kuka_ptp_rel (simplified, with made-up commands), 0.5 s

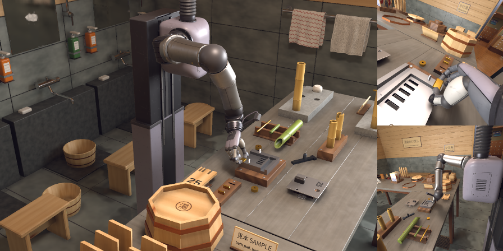R joints 104 26 28 122 50 83 29, 420 -202 48, 50 -2 -87, 1 -100 3, 11, tips 14 22 90, 15 54 91, 5 36 59, -8 34 53. Torso joints 822. Base. Camera 1026 -1450 874, -50 74 -44, 83 56 0

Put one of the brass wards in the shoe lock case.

PTP_REL {A1 1.24, A2 0.39, A3 0.12, A4 0.94, A5 0.57, A6 0.21, A7 -0.48}
GRIP(0.0)
SET_thumb({thumb_x 0.1, thumb_y 1.1, thumb_z -0.8})
SET_middle({middle_x 0.0, middle_y 0.1, middle_z -4.2})
SET_ring({ring_x 0.0, ring_y 0.1, ring_z -2.6})
